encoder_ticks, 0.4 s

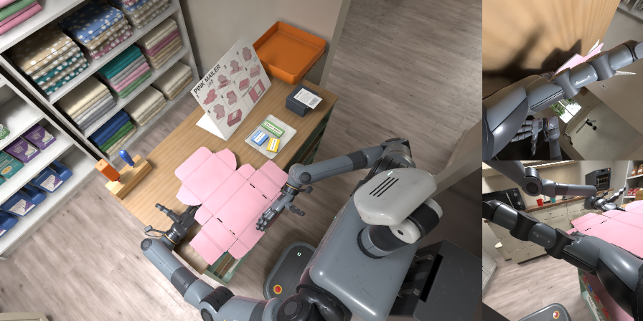R joints -7 55 -37 129 91 -50 -10, 262 -47 868, -57 48 -67, 60 80 6, 96, tips 124 2 32, 33 142 97, 6 153 101, -22 144 97. L joints 36 27 -19 45 129 -91 65, 587 107 962, -17 -76 63, -13 65 75, 96, tips 124 -1 32, 34 -145 95, 6 -153 101, -22 -144 97. Torso joints 721. Base. Camera 181 250 1970, 32 -35 -88, -80 -59 -6
1973,2675,1629,3521,3078,1478,1930,96,124,2,32,33,142,97,6,153,101,-22,144,97,2460,2352,1835,2561,3516,1012,2792,96,124,-1,32,34,-145,95,6,-153,101,-22,-144,97,721,0,0,2048

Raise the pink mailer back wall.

1944,2672,1630,3579,2901,1588,1997,96,124,1,31,34,142,97,6,153,102,-22,143,98,2466,2347,1833,2554,3511,1012,2791,96,124,-1,32,33,-145,93,6,-152,102,-22,-144,97,721,0,0,2048
